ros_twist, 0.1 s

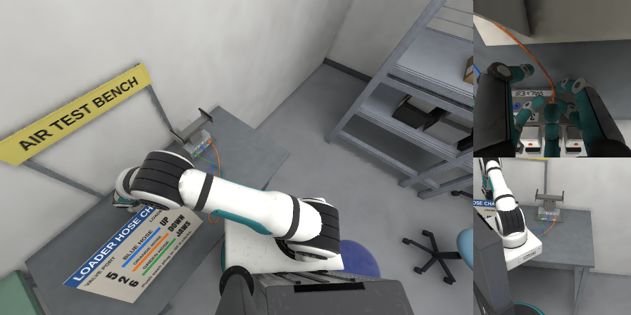R 252 627 912, 16 16 -97, 12 98 18, 49, tips 0 -59 146, 22 -7 147, 2 17 142, 12 -17 93, -21 -7 146. Base. Camera 6 189 1796, 48 -2 -87, -4 -100 0

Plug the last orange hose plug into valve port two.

twist: {linear: {x: 0.000, y: 0.000, z: 0.000}, angular: {x: 0.00, y: 0.00, z: 0.00}}
gripper: {position: 0.054}
thumb: {thumb_x: 0.000, thumb_y: 0.000, thumb_z: 0.000}
index: {index_x: 0.000, index_y: 0.000, index_z: 0.000}
middle: {middle_x: 0.036, middle_y: -0.004, middle_z: 0.003}
ring: {ring_x: 0.000, ring_y: 0.000, ring_z: 0.000}
little: {little_x: 0.000, little_y: 0.000, little_z: 0.000}
cmd_vel: {linear: {x: 0.000, y: 0.000}, angular: {z: 0.00}}
